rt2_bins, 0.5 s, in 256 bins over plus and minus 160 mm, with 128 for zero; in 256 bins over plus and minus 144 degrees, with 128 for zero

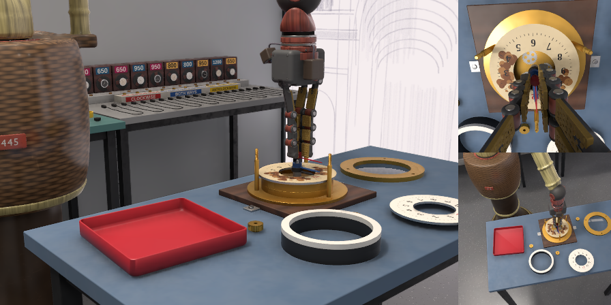R 455 487 96, 1 0 -100, -26 97 0, 11. Camera 1341 -67 334, -88 41 -23, 43 91 -1

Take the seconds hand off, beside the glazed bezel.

0 130 167 161 128 128 128 255
